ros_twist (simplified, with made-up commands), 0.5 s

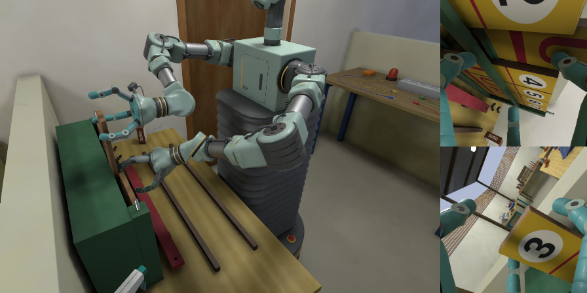R 675 75 457, 100 -1 7, 7 0 -100, 104, tips 0 -59 147, 52 30 146, -52 30 147. L 620 62 240, 78 -48 -40, 56 24 79, 102, tips 0 59 146, 51 -30 147, -51 -30 147. Base. Camera 729 764 764, -44 -71 -55, -85 53 0

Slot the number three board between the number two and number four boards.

right_twist: {linear: {x: -0.018, y: 0.001, z: 0.001}, angular: {x: 0.00, y: 0.00, z: 0.00}}
right_gripper: {position: 0.104}
right_thumb: {thumb_x: 0.000, thumb_y: 0.000, thumb_z: 0.000}
right_index: {index_x: 0.000, index_y: 0.000, index_z: 0.000}
right_middle: {middle_x: 0.000, middle_y: 0.000, middle_z: 0.000}
left_twist: {linear: {x: 0.000, y: -0.001, z: -0.001}, angular: {x: 0.00, y: 0.00, z: 0.00}}
left_gripper: {position: 0.102}
left_thumb: {thumb_x: 0.000, thumb_y: 0.000, thumb_z: 0.000}
left_index: {index_x: 0.000, index_y: 0.000, index_z: 0.000}
left_middle: {middle_x: 0.000, middle_y: 0.000, middle_z: 0.000}
cmd_vel: {linear: {x: 0.000, y: 0.000}, angular: {z: 0.000}}
